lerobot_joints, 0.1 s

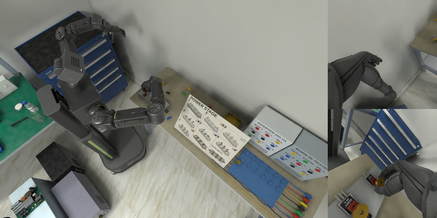R joints 95 34 -109 102 123 -51 -61, 431 -30 70, 1 -1 -100, -37 93 -1, 21, tips 13 22 104, 18 56 106, 4 55 106, -11 52 102, -23 53 92. L joints 147 78 -118 119 90 -81 40, 448 331 312, 0 0 -100, -100 0 0, 81, tips 13 10 103, 18 -89 104, 3 -90 105, -11 -90 102, -24 -88 86. Torso joints 676. Base. Camera 183 -784 1211, 21 42 -88, 83 -55 -7
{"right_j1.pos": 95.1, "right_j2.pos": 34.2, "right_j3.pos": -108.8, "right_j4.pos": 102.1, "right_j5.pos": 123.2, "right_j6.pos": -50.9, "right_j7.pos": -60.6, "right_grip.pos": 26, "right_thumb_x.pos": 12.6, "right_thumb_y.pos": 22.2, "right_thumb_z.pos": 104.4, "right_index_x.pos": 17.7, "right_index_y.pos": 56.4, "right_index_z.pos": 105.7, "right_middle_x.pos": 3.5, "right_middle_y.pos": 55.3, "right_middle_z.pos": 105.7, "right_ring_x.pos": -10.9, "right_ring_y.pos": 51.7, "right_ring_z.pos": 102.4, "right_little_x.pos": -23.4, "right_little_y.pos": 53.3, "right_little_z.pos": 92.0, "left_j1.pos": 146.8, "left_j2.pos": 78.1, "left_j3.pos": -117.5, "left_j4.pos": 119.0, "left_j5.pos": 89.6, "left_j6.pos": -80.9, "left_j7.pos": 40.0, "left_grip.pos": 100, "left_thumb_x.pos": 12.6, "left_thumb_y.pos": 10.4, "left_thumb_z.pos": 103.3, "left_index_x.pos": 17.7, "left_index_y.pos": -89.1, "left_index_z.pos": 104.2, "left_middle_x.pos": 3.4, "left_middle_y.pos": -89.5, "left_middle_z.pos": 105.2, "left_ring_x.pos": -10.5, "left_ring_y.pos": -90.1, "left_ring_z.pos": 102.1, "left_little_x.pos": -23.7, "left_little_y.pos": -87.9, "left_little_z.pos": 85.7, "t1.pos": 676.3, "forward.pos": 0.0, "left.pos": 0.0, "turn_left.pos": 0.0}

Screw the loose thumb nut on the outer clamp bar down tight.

{"right_j1.pos": 108.6, "right_j2.pos": 35.2, "right_j3.pos": -124.8, "right_j4.pos": 114.9, "right_j5.pos": 104.3, "right_j6.pos": -26.3, "right_j7.pos": -14.9, "right_grip.pos": 4, "right_thumb_x.pos": 14.6, "right_thumb_y.pos": 41.2, "right_thumb_z.pos": 98.4, "right_index_x.pos": 17.7, "right_index_y.pos": 47.4, "right_index_z.pos": 102.7, "right_middle_x.pos": 3.5, "right_middle_y.pos": 48.3, "right_middle_z.pos": 103.7, "right_ring_x.pos": -10.9, "right_ring_y.pos": 50.0, "right_ring_z.pos": 102.4, "right_little_x.pos": -23.4, "right_little_y.pos": 52.3, "right_little_z.pos": 92.0, "left_j1.pos": 146.9, "left_j2.pos": 77.8, "left_j3.pos": -117.4, "left_j4.pos": 118.5, "left_j5.pos": 90.0, "left_j6.pos": -81.1, "left_j7.pos": 39.7, "left_grip.pos": 100, "left_thumb_x.pos": 12.6, "left_thumb_y.pos": 10.4, "left_thumb_z.pos": 103.3, "left_index_x.pos": 17.7, "left_index_y.pos": -89.1, "left_index_z.pos": 104.2, "left_middle_x.pos": 3.4, "left_middle_y.pos": -89.5, "left_middle_z.pos": 105.2, "left_ring_x.pos": -10.5, "left_ring_y.pos": -90.1, "left_ring_z.pos": 102.1, "left_little_x.pos": -23.7, "left_little_y.pos": -87.9, "left_little_z.pos": 85.7, "t1.pos": 673.2, "forward.pos": 0.0, "left.pos": -0.1, "turn_left.pos": 0.0}
